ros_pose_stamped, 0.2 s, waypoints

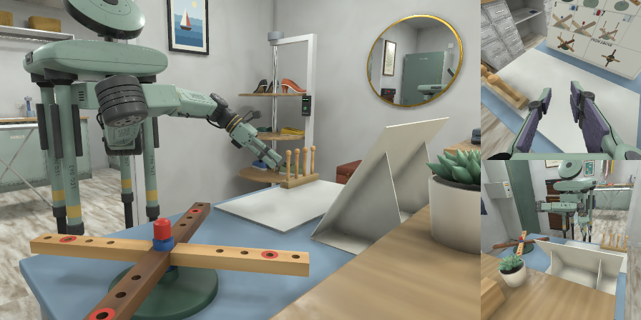R 576 329 134, 63 45 -63, 58 -81 0, 34. Base. Camera 1254 -393 315, -74 64 -19, 65 76 0
pose: {position: {x: 0.5758, y: 0.3292, z: 0.1343}, orientation: {x: -0.859, y: -0.276, z: -0.411, w: 0.132}}
gripper: {position: 0.0338}
base: {forward: 0.0000, left: 0.0000, turn_left: 0.000}

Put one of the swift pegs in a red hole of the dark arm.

pose: {position: {x: 0.5346, y: 0.3643, z: 0.1203}, orientation: {x: -0.834, y: -0.339, z: -0.404, w: 0.163}}
